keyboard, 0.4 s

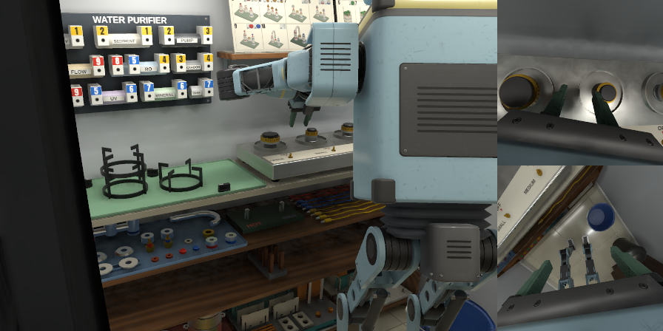R 549 234 1307, 0 100 0, 100 0 -2, 110. L 193 355 1530, -13 88 46, 96 0 28, 48. Base. Camera 1287, 0 33 95, 100 -1 0

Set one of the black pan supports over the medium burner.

L> a93 r5 s61 k1 q7 l1
